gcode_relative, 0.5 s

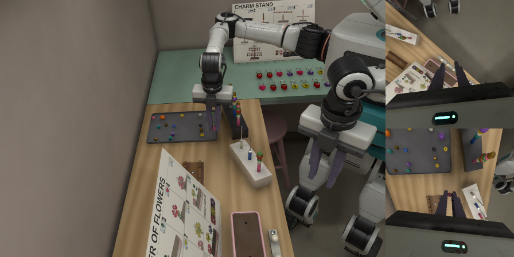R 378 -408 130, 0 -1 -100, -49 87 -1, 14. L 520 20 298, 0 0 -100, 0 100 0, 30. Base. Camera 1020 138 864, -53 -54 -66, -66 75 -9

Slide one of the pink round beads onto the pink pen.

T1 G91 G1 X6.9 Y109.9 Z43.5 A0.0 B0.0 C0.0 S0.0
